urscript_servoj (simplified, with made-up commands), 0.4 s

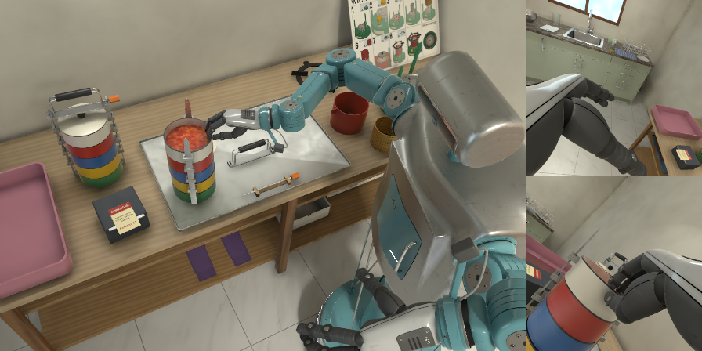R joints 44 71 -45 130 -3 -62 80, 561 -333 221, 67 -10 -74, 73 -11 67, 0, tips 19 49 118, 23 61 124, 4 61 128. L joints 31 112 23 112 113 -61 92, 436 317 545, 44 -72 -54, -82 -57 10, 96, tips 15 12 123, 21 -106 124, 4 -106 125. Torso joints 273. Base. Camera 596 560 1137, -12 -62 -77, -99 15 4
right: servoj([0.7598, 1.2333, -0.7812, 2.2712, -0.0598, -1.0861, 1.3930])
right: rq_move(255)
right: set_thumb([0.019, 0.049, 0.118])
right: set_index([0.023, 0.061, 0.124])
right: set_middle([0.004, 0.061, 0.128])
left: servoj([0.5353, 1.9498, 0.3977, 1.9611, 1.9760, -1.0733, 1.6052])
left: rq_move(0)
left: set_thumb([0.015, 0.012, 0.123])
left: set_index([0.021, -0.106, 0.124])
left: set_middle([0.004, -0.106, 0.125])
set_torso([0.273])
set_base([0.000, 0.000, 0.0000])

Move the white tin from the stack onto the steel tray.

right: servoj([0.7580, 1.2357, -0.7788, 2.2777, -0.0649, -1.0907, 1.3968])
right: set_thumb([0.021, 0.067, 0.106])
right: set_index([0.021, 0.047, 0.118])
right: set_middle([0.005, 0.049, 0.123])
left: servoj([0.5369, 1.9484, 0.3970, 1.9618, 1.9754, -1.0744, 1.6054])
